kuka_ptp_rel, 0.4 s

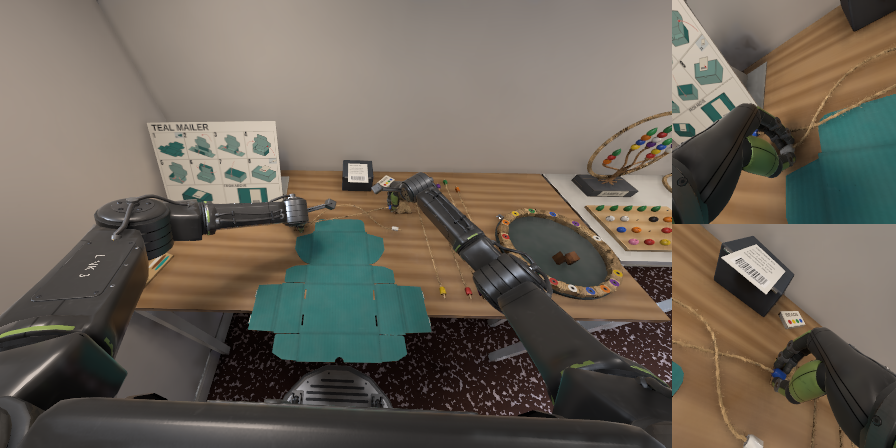R joints 52 19 -47 58 25 -55 31, 680 -182 834, 7 0 -100, 100 0 7, 10, tips 15 33 124, 24 58 125, 6 58 125, -10 43 56, -22 42 51. L joints 74 26 -103 82 36 -67 98, 585 144 816, 3 0 -100, -93 -37 -3, 10, tips 15 -34 125, 24 -58 126, 6 -59 125, -10 -43 56, -22 -42 51. Torso joints 452. Base. Head 2 50. Camera 102 2 1417, 64 2 -77, 4 -100 0

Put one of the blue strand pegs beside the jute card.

R: PTP_REL {A1 -3.30, A2 1.19, A3 -1.32, A4 8.33, A5 -5.24, A6 -7.57, A7 11.24}
R: GRIP(0.0)
L: PTP_REL {A1 -0.06, A2 -0.08, A3 -0.01, A4 -0.15, A5 -0.02, A6 0.07, A7 -0.01}
L: GRIP(0.0)
